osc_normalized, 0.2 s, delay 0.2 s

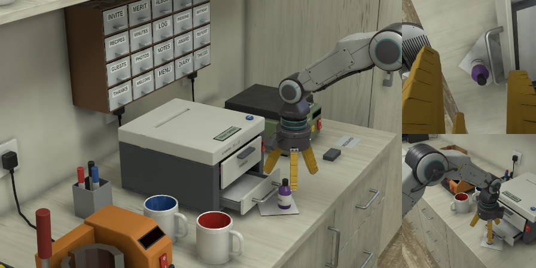R 556 -7 953, 0 0 -100, 100 0 0, 100. Camera -85 1383 1731, 50 -77 -39, -84 -54 -1

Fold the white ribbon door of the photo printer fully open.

[0.134, -0.002, 0.135, 0.000, 0.000, 0.000, -0.99]
